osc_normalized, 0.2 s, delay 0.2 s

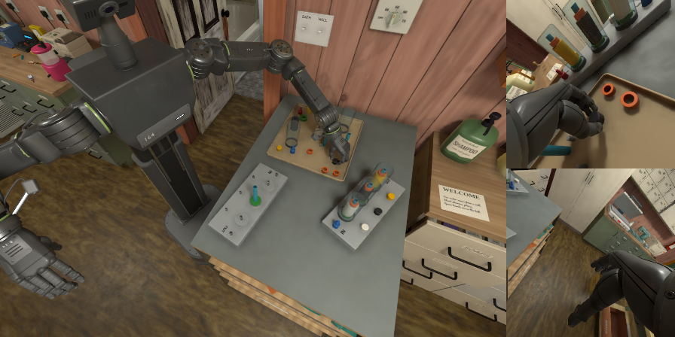R 324 -382 1174, 0 0 -100, 100 0 0, 81, tips 13 -10 103, 18 89 104, 3 90 105, -11 90 102, -24 88 86. L 547 445 883, 0 0 -100, -100 0 0, 19, tips 13 -23 105, 20 -54 106, 5 -54 106, -8 -34 55, -18 -33 50. Base. Camera 697 -198 1651, -41 41 -81, 75 67 -4

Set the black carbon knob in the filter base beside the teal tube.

[0.000, 0.000, 0.000, 0.000, 0.000, 0.000, -1.00, 0.000, 0.000, 0.000, 0.000, 0.000, 0.000, 0.000, 0.000, 0.000, 0.000, 0.000, 0.000, 0.000, 0.000, 0.000, -0.025, -0.059, 0.126, -0.002, 0.003, -0.096, 0.93, 0.002, 0.001, 0.006, 0.000, 0.000, 0.000, 0.000, 0.000, 0.000, 0.000, 0.000, -0.009, 0.000, -0.006, -0.009, 0.000, 0.000, 0.000]
